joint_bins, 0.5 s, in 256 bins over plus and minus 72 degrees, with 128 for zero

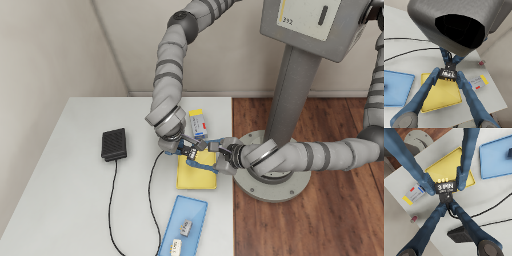R joints 85 7 -88 47 -139 125 66, 639 -101 928, -17 -15 -97, 92 33 -21, 0. L joints 49 23 -48 84 -115 69 134, 624 -43 936, 19 -82 -54, -91 -35 21, 44. Camera 907 273 1646, -40 -44 -80, -65 75 -9

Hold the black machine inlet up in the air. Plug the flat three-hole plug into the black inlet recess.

128 129 128 128 128 128 128 0 128 129 128 129 128 128 128 71
